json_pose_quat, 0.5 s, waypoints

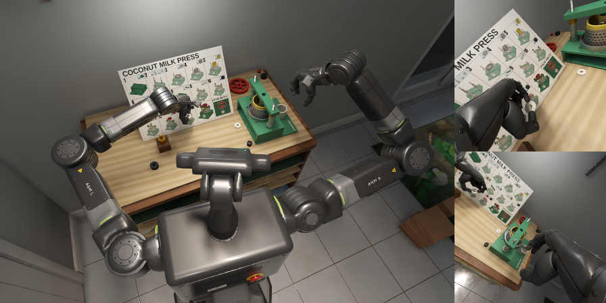R 371 -368 322, 0 0 -100, 98 17 0, 43, tips 15 18 125, 23 76 126, 6 76 126, -10 41 66, -21 39 60. L 542 -2 139, -5 -11 -99, -93 38 0, 12, tips 17 -28 107, 18 -64 108, 6 -45 63, -10 -43 56, -22 -41 51. Base. Camera -192 53 977, 53 -16 -83, -27 -96 1
{"right": {"position": [0.371, -0.368, 0.322], "rotation": [0.000, 0.643, 0.766, -0.001], "gripper": 0.043, "thumb": [0.015, 0.018, 0.125], "index": [0.023, 0.076, 0.126], "middle": [0.006, 0.076, 0.126], "ring": [-0.010, 0.041, 0.066], "little": [-0.021, 0.039, 0.060]}, "left": {"position": [0.542, -0.002, 0.139], "rotation": [0.050, 0.558, -0.828, 0.032], "gripper": 0.012, "thumb": [0.017, -0.028, 0.107], "index": [0.018, -0.064, 0.108], "middle": [0.006, -0.045, 0.063], "ring": [-0.010, -0.043, 0.056], "little": [-0.022, -0.041, 0.051]}, "base": [0.000, 0.000, 0.000]}

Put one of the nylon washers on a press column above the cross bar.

{"right": {"position": [0.371, -0.369, 0.321], "middle": [0.006, 0.075, 0.126], "little": [-0.021, 0.039, 0.059]}, "left": {"position": [0.542, -0.004, 0.139], "rotation": [0.049, 0.558, -0.828, 0.031], "gripper": 0.000, "thumb": [0.017, -0.032, 0.104], "index": [0.019, -0.058, 0.105], "ring": [-0.010, -0.042, 0.056], "little": [-0.021, -0.041, 0.051]}, "base": [0.007, -0.124, 0.139]}
